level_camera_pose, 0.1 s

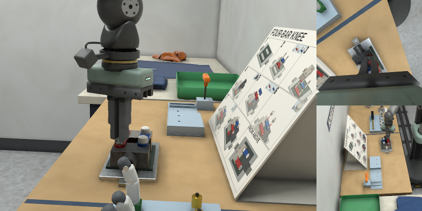R -64 211 606, 0 100 0, -90 1 44, 8. Camera 282, 1 25 97, 100 -4 0
R484553402500600500410501544008

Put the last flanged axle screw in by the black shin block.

R484553402500600500444500583000
